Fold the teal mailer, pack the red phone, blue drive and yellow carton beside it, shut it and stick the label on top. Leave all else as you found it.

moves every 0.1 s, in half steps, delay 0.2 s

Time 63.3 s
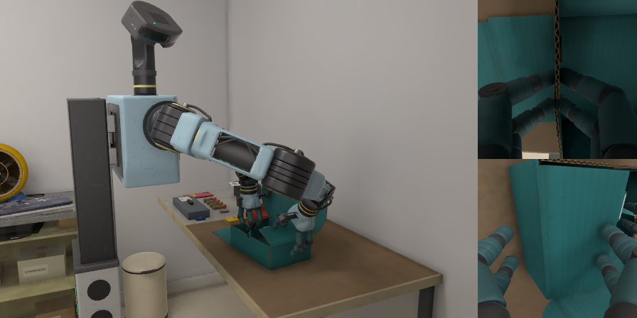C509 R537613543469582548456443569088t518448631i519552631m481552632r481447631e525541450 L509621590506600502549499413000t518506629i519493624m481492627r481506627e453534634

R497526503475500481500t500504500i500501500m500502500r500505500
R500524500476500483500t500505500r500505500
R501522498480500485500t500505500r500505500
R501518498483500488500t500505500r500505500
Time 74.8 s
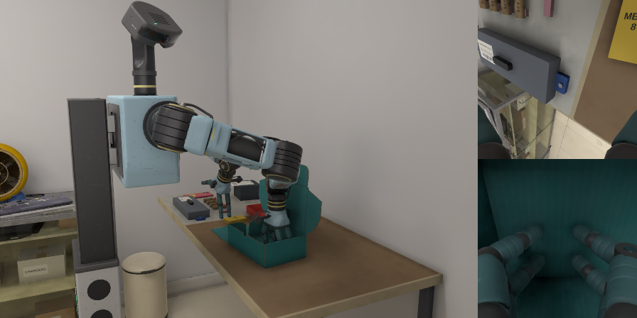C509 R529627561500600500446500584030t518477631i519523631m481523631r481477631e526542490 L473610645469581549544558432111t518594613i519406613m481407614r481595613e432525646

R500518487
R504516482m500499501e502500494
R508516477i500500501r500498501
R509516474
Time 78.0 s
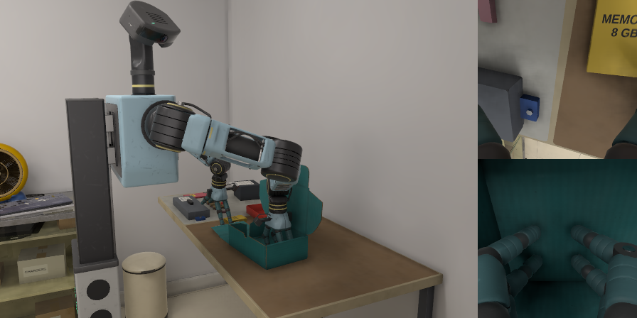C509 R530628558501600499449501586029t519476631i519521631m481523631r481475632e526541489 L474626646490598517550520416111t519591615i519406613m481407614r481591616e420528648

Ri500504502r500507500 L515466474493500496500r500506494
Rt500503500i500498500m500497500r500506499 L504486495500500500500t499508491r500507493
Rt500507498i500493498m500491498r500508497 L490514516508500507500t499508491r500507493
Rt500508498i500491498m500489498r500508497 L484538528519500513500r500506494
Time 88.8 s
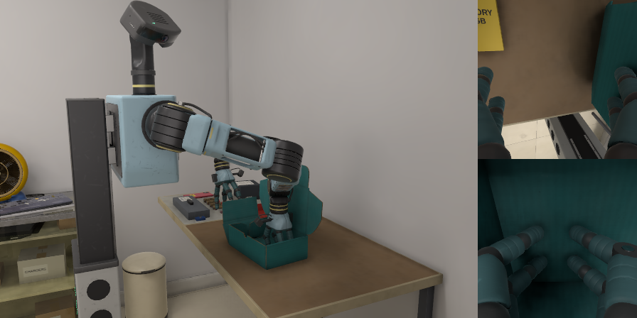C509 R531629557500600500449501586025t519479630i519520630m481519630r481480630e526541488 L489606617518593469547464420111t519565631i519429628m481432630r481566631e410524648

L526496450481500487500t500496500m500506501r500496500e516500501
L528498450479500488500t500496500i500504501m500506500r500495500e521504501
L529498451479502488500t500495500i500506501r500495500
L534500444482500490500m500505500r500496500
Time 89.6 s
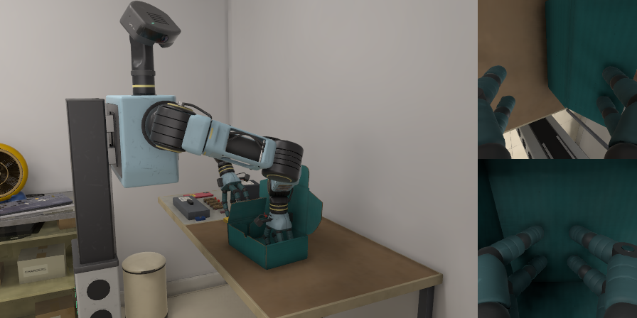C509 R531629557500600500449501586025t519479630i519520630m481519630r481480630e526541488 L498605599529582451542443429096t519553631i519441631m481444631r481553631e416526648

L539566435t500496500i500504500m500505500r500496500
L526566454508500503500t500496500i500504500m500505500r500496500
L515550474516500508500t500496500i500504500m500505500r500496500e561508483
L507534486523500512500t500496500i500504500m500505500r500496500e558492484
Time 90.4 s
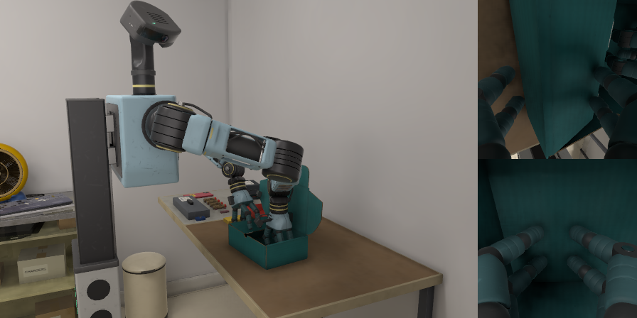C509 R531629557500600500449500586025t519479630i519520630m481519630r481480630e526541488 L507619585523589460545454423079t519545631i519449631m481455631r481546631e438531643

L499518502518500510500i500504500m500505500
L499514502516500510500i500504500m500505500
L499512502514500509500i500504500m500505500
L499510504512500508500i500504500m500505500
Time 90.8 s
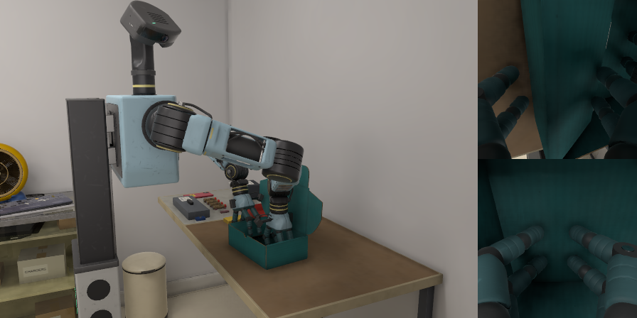C509 R531629557500600500449500586025t519479630i519520630m481519630r481480630e526541488 L506623585518594471547466419077t519547631i519454631m481460631r481548631e444531640

L499510504513500506500i500504500m500505500
L499510504513500506500i500504500m500505500
L499510502513500506500i500504500m500505500
L499510502514500509500i500504500m500505500
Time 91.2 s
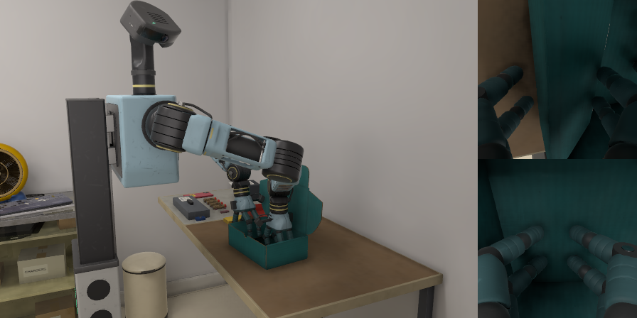C509 R531629557500600500449500586025t519479630i519520630m481519630r481480630e526541488 L506624586514596477549473417073t519548631i519458631m481465631r481548631e447531639

L497510501514500509500i500505500m500505500
L497510501512500508500i500505500m500505500
L497508503511500506500i500505500m500505500
L497508503507500504500i500505500m500505500
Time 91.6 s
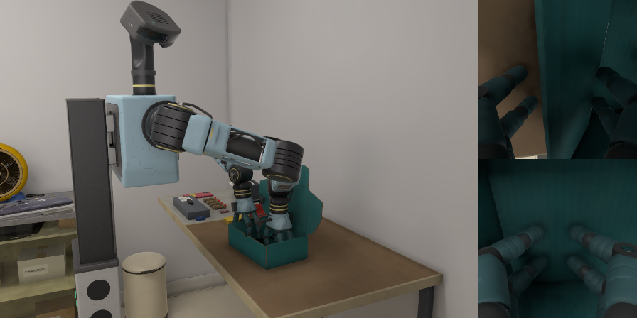C509 R531629557500600500449500586025t519479630i519520630m481519630r481480630e526541488 L506626587510598484550482415069t519548631i519462631m481471631r481548631e451531637

Li500505500m500505500
L497506501i500505500m500505500
L499504502i500505500m500505500
L499504504i500505500m500505500
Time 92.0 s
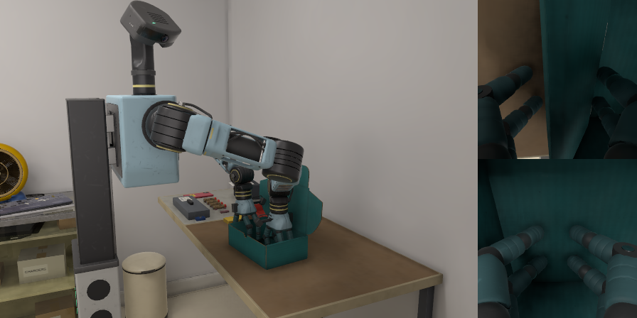C509 R531629557500600500449500586025t519479630i519520630m481519630r481480630e526541488 L505627587508599488550486415063t519548631i519468631m481476631r481548631e452531636

L497502503i500506500m500505500
L496502505i500506500m500505500
L496500505i500506500m500505500
L496500507i500506500m500501500
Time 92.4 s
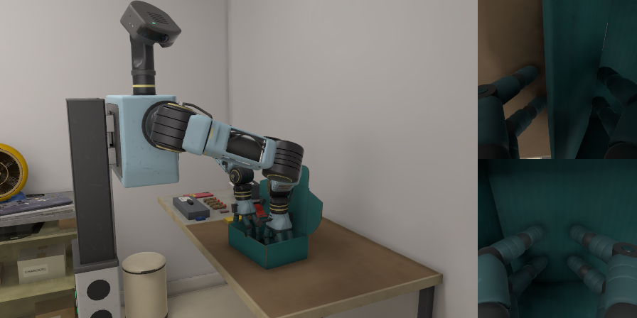C509 R531629557500600500449500586025t519479630i519520630m481519630r481480630e526541488 L505627588507599488550486414058t519548631i519473632m481481631r481548631e452531636

L496500507t500499500i500506500m500499500r500500499
L496500507t500499500i500506500r500500499
L496500507t500499500i500506500r500499500
Lt500499500i500506500r500499501
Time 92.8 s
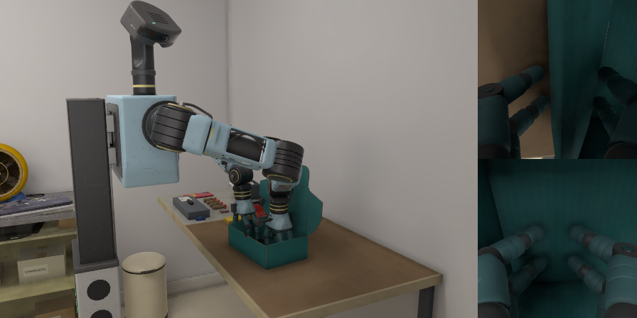C509 R531629557500600500449500586025t519479630i519520630m481519630r481480630e526541488 L504627589507599488550486414052t519549631i519480631m481483631r481550631e451531636

Lt500499500i500506500
L499500502i500506499
Li500506500r500499500
Li500506500r500499500
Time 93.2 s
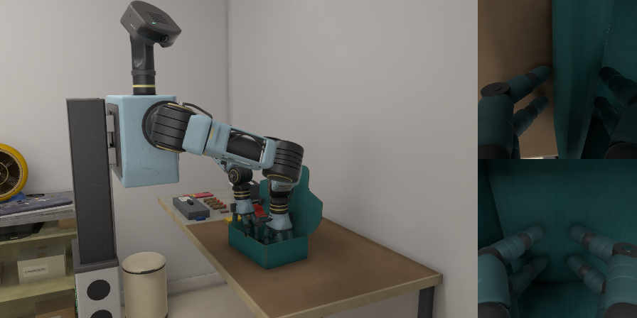C509 R531629557500600500449500586025t519479630i519520630m481519630r481480630e526541488 L504627589507599488550486414047t519550631i519487631m481482631r481550631e451531637

Li500505500r500499500
Lt500491501i500510495m500512496r500487501
Lt500476499i500527483m500530485r500464497
Lt500463494i500539467m500542470r500446487
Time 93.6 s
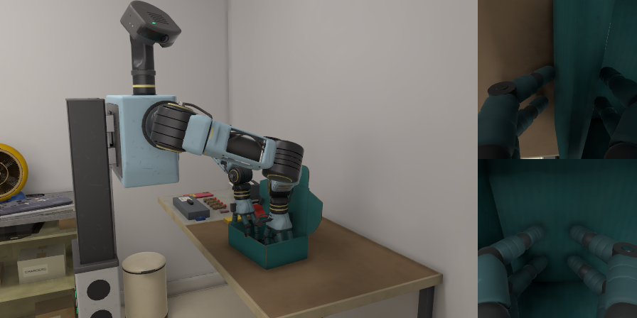C509 R531629557500600500449500586025t519479630i519520630m481519630r481480630e526541488 L504627590507599488550486414042t519550631i519491632m481482631r481551631e451531637

Lt500466492i500541462m500535471r500450483
Lt500476494i500537466m500530475
Lt500485496r500468487
Li500530472m500523481r500473489
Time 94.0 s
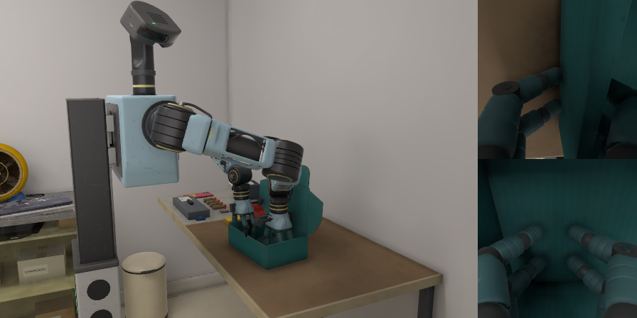C509 R531628557500600499449501586024t519477631i519518630m481518630r481479631e526541488 L503628591507599488551486415003t519522628i519503626m481503623r481521629e450531637

Li500529472m500522481
hold
Li500528474m500521482r500474489
L501494496497502497500t500495499i500515489m500511492r500487496
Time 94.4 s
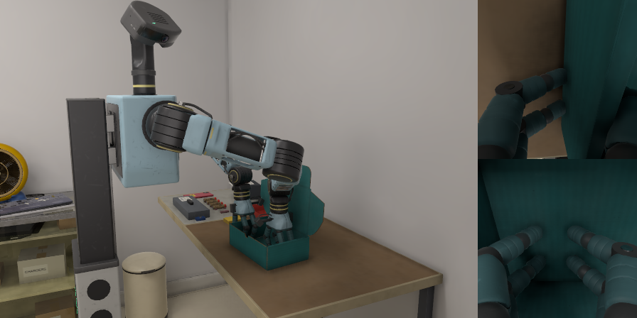C509 R531628557501600500449501586024t519478631i519518630m481518630r481479631e526541488 L504628590507599488551486415003t519523629i519504625m481504623r481522630e450531637

L501494498492502493500t500501500i500499500m500499500r500501500
L498492499483502488500t500502500i500498500m500498500r500502500
L497488501472500482500t500502500i500498500m500498500r500502500
L497488501463500477500i500500499
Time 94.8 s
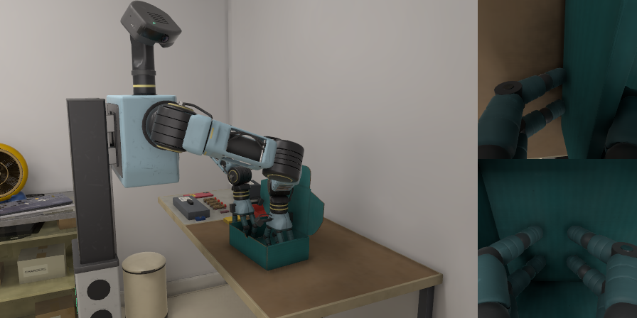C509 R531628557500600500449501586024t519478631i519518630m481518630r481479631e526541488 L504628590509599485550483415006t519524629i519501627m481502624r481523630e450531637

L497490501460500476500t500501500
L499492502458500475500
L499494502458500475500
L501496503467500478500i500502499
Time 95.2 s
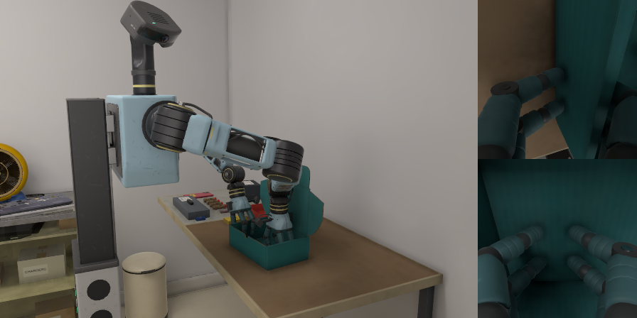C509 R531629557501600499449501586025t519478631i519519630m481519630r481479631e526541488 L503626590520592466546461420010t519525629i519499627m481500624r481525630e440532642

Lt500499500i500503498m500501499
hold
L499498502495500496500i500505497r500497499
Lt500497499m500502499
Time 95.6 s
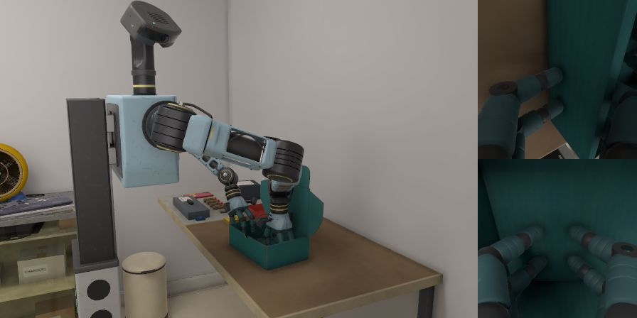C509 R531629557500600500449501586025t519479631i519519630m481519630r481479631e526541488 L504625590528583452542444428013t519527629i519497627m481499624r481527630e432536644

Li500506497m500503499r500496499
Lt500496499i500507497
L500496500t500501502i500495503m500490507r500498500
L501494496t500498501i500498502m500493505r500493499
L502494494t500494500i500503500m500498503r500488498
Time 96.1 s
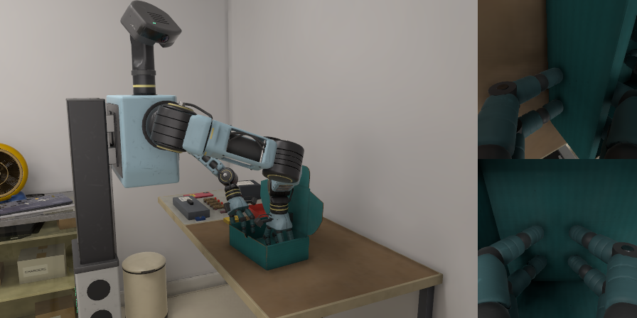C509 R531629557500600500449500586025t519479631i519520630m481520630r481480631e526541488 L504626590528583452542444428013t519527629i519498627m481499624r481528630e432536644

Lt500493499i500506498m500507497
L501500496i500507497m500509496
L501504496r500493498
L501510496
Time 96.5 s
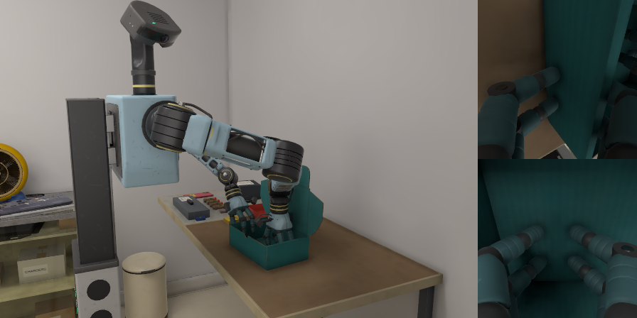C509 R531629557501600500449501586025t519479631i519520630m481520630r481480631e526541488 L504625590529583452542444429013t519524630i519495628m481494628r481523630e432536644

L499516496m500509495
L499522496
L499528496
L499532496i500505499m500502500r500490498
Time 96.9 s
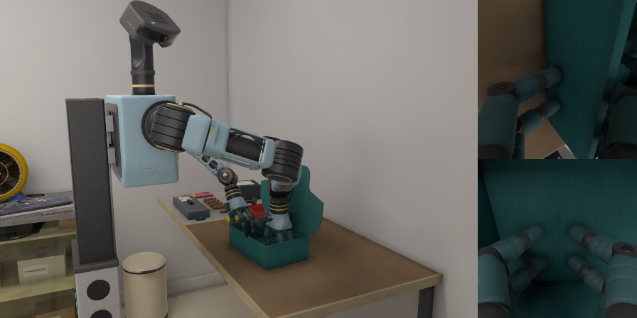C509 R531629557501600500449501586025t519478631i519519630m481520630r481479631e526541488 L504626590529583452541444429012t519525630i519496627m481496627r481524630e432536644

L501534496
L502536494
hold
L500532494
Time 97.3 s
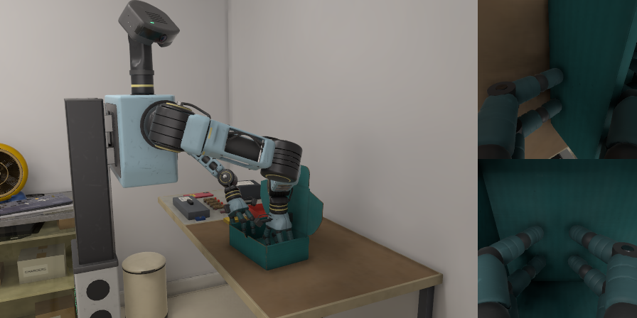C509 R531629557501600500449500586025t518478631i519520630m481520630r481479631e526541488 L504627590530583452541444428012t519527630i519498626m481498625r481525629e432537643

hold
L500528494
L500518494
L500508494e503502499
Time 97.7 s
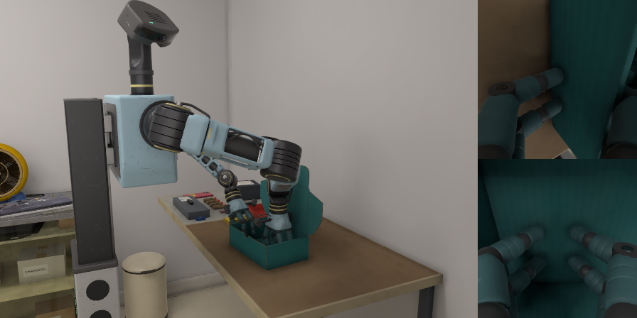C509 R531628557501600500449500586025t518478631i519520630m481520631r481479631e526541488 L504627590530583453541444428012t519527630i519498626m481498625r481526629e433537643

L500498494
L500492494
hold
Lm500504499r500492499
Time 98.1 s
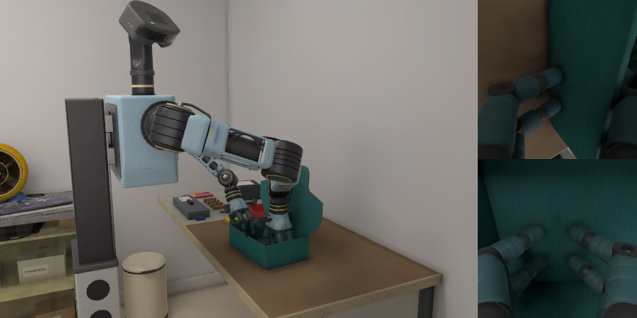C509 R531629557500600500449500586025t518479631i519520630m481520630r481479631e526541488 L504627590529583453541444428012t519525630i519497627m481496626r481523629e433536643

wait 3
Lm500505498
Lt500499500i500503499m500502499r500497499
Lt500501500i500499500m500499500r500501500
Lt500502500i500498500m500498500r500503500
Lt500504500i500496500m500496500r500504500
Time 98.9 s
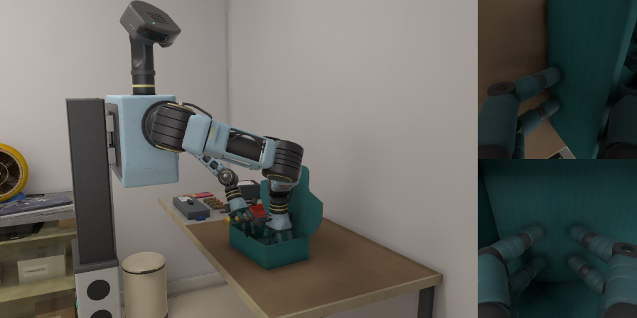C509 R531629557500600500449500586025t519478631i519520630m481520630r481479631e526541488 L504626590529583453542445428012t519524630i519496628m481495627r481522630e433536643

Lt500513500i500479502m500478502r500512500
Lt500528500i500457502m500458502r500527500
Lt500531500i500451501m500455502r500534499
Lt500517500i500469501m500470501r500520500
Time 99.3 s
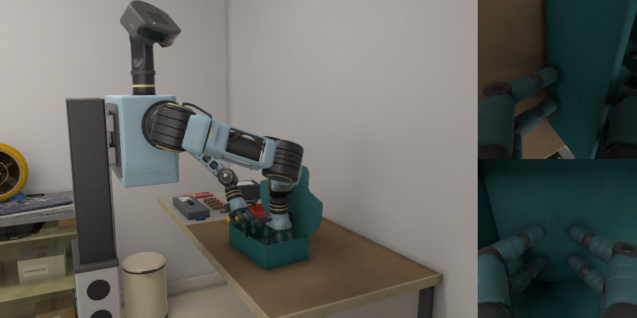C509 R531629557500600500449500586025t519478631i519520630m481520630r481479631e526541488 L504626589529582451541443429022t519529630i519490628m481489628r481527630e433536643

Lt500503500i500473499m500474500r500507500
Lt500496500i500472498m500473499r500498500
Li500470497m500470498
Li500467496m500467496
